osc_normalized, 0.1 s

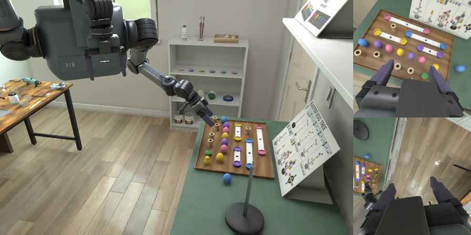R 315 55 522, 0 0 -100, 0 -100 0, 94. L 137 532 168, 23 60 -77, 93 -36 0, 94. Base. Camera 1192 8 816, -83 27 -48, 32 95 -1

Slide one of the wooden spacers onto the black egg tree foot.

[0.000, 0.000, 0.000, 0.000, 0.000, 0.000, -1.00, 0.000, 0.000, 0.000, 0.000, 0.000, 0.000, -1.00, -0.093, 0.063, -0.050]
